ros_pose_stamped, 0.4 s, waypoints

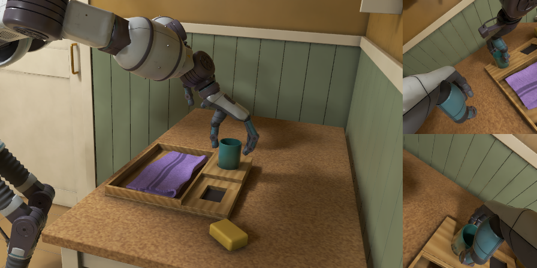R 814 -439 949, 0 1 -100, 92 -40 0, 76, tips 21 10 153, 30 107 155, 5 106 154. L 740 -183 1014, -1 0 -100, -91 41 0, 27, tips 21 -34 153, 30 -81 154, 6 -82 154. Base. Camera 565 -1502 1362, 14 93 -33, 99 -13 6
right_pose: {position: {x: 0.8145, y: -0.4391, z: 0.9490}, orientation: {x: -0.837, y: -0.547, z: -0.004, w: 0.004}}
right_gripper: {position: 0.0764}
right_thumb: {thumb_x: 0.0214, thumb_y: 0.0097, thumb_z: 0.1531}
right_index: {index_x: 0.0302, index_y: 0.1065, index_z: 0.1547}
right_middle: {middle_x: 0.0054, middle_y: 0.1063, middle_z: 0.1540}
left_pose: {position: {x: 0.7403, y: -0.1835, z: 1.0141}, orientation: {x: 0.545, y: -0.838, z: 0.000, w: 0.004}}
left_gripper: {position: 0.0267}
left_thumb: {thumb_x: 0.0211, thumb_y: -0.0345, thumb_z: 0.1533}
left_index: {index_x: 0.0298, index_y: -0.0814, index_z: 0.1545}
left_middle: {middle_x: 0.0059, middle_y: -0.0818, middle_z: 0.1545}
base: {forward: 0.0000, left: 0.0000, turn_left: 0.000}

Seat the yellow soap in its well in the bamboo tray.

right_pose: {position: {x: 0.8076, y: -0.4758, z: 0.9993}, orientation: {x: -0.797, y: -0.604, z: -0.004, w: 0.003}}
right_gripper: {position: 0.0702}
right_thumb: {thumb_x: 0.0214, thumb_y: 0.0135, thumb_z: 0.1531}
right_index: {index_x: 0.0297, index_y: 0.1057, index_z: 0.1547}
right_middle: {middle_x: 0.0054, middle_y: 0.1064, middle_z: 0.1545}
left_pose: {position: {x: 0.7401, y: -0.1834, z: 1.0144}, orientation: {x: 0.545, y: -0.838, z: 0.000, w: 0.003}}
left_gripper: {position: 0.0274}
left_thumb: {thumb_x: 0.0209, thumb_y: -0.0340, thumb_z: 0.1538}
left_index: {index_x: 0.0294, index_y: -0.0820, index_z: 0.1547}
